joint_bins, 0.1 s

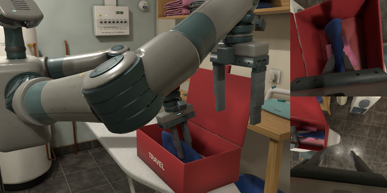R joints 135 74 -106 92 -79 112 18, 499 -583 1172, 9 0 -100, 0 -100 0, 98. L joints 101 -21 -102 71 -88 70 1, 547 -319 936, 20 -16 -97, -98 1 -21, 29. Torso joints 665. Base. Camera 37 -1008 1369, 44 86 -25, 89 -46 -2

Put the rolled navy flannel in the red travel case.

128 128 128 128 128 128 128 196 127 128 129 125 130 129 127 53 128 128 128 128
